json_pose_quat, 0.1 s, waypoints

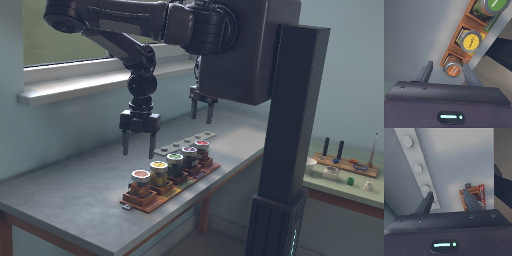R 341 -352 966, 0 0 -100, -98 21 0, 68. L 302 114 961, 0 0 -100, -93 -36 0, 68. Base. Camera -394 1101 1421, 45 -84 -29, -87 -49 9
{"right": {"position": [0.341, -0.352, 0.966], "rotation": [0.001, -0.630, 0.776, 0.002], "gripper": 0.068}, "left": {"position": [0.302, 0.114, 0.961], "rotation": [0.002, 0.823, -0.568, 0.001], "gripper": 0.068}, "base": [0.000, 0.000, 0.000]}

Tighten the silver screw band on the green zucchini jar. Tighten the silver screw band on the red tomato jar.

{"right": {"position": [0.351, -0.367, 0.967], "rotation": [0.000, -0.705, 0.709, 0.002]}, "left": {"position": [0.318, 0.194, 0.963], "rotation": [0.000, 0.989, -0.147, 0.000]}}
